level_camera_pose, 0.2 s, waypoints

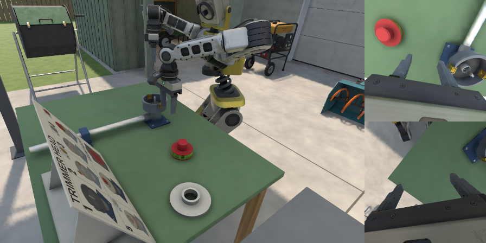R -129 324 1165, 0 100 0, 7 0 -100, 110. L -33 415 786, 0 100 0, -59 0 81, 60. Base. Camera 553, 3 52 85, 100 -6 0
R468581541500600500507500400110 L492604446500600500441500581060 B500500500

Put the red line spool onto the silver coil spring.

L498607435500600499441501581060
